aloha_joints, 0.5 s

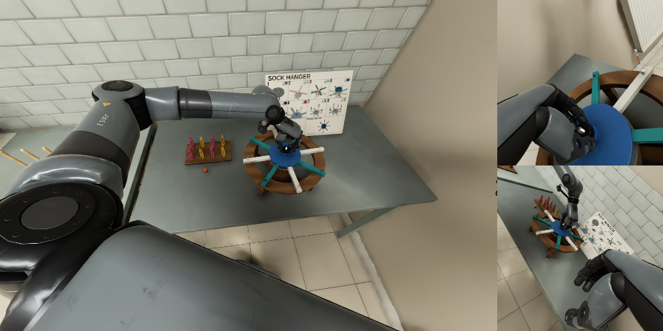R joints 57 129 -56 116 149 -60 -56, 419 -419 1152, 1 0 -100, 62 79 1, 38, tips 17 20 124, 26 74 124, 6 74 124, -13 40 67. L joints 69 54 -75 100 95 -44 -22, 578 37 954, 1 0 -100, -25 97 -1, 18, tips 22 -26 123, 25 -64 125, 6 -57 121, -14 -43 57. Torso joints 700. Base. Camera 116 25 1445, 55 20 -81, 35 -94 0
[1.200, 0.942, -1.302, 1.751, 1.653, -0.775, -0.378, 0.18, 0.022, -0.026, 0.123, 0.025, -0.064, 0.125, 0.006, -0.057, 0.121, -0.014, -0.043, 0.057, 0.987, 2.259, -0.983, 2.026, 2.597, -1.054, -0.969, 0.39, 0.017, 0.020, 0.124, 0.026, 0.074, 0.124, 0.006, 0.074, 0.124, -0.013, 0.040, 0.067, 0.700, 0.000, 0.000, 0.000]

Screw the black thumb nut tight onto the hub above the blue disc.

[1.180, 0.865, -1.235, 1.614, 1.847, -0.927, -0.755, 0.03, 0.019, -0.058, 0.110, 0.024, -0.046, 0.119, 0.006, -0.049, 0.118, -0.013, -0.043, 0.057, 0.986, 2.251, -0.979, 2.020, 2.592, -1.057, -0.964, 0.40, 0.017, 0.019, 0.124, 0.026, 0.074, 0.124, 0.006, 0.075, 0.124, -0.013, 0.040, 0.067, 0.700, 0.000, 0.000, 0.000]
